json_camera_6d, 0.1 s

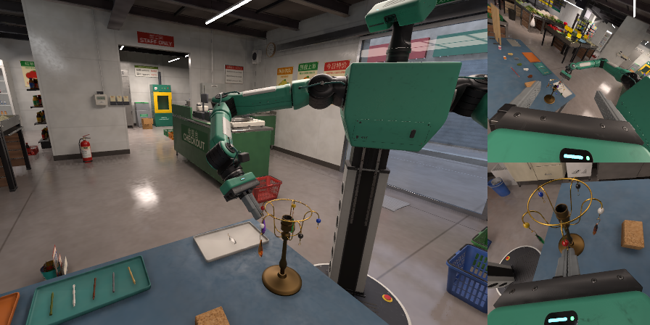R 40 147 665, 53 80 -27, -67 20 -72, 1. L 499 -158 344, -90 11 43, 33 -49 81, 110. Camera 496, 3 -96 -28
{"right": {"position": [0.040, 0.147, 0.665], "rotation": [0.524, -0.562, -0.640, -0.668, 0.196, -0.718], "gripper": 0.001}, "left": {"position": [0.499, -0.158, 0.344], "rotation": [-0.300, -0.866, -0.401, 0.328, -0.488, 0.809], "gripper": 0.110}}

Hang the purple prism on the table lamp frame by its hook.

{"right": {"position": [0.042, 0.148, 0.664], "rotation": [0.524, -0.561, -0.640, -0.668, 0.195, -0.718], "gripper": 0.000}, "left": {"position": [0.498, -0.158, 0.345], "rotation": [-0.299, -0.866, -0.401, 0.328, -0.487, 0.809], "gripper": 0.110}}
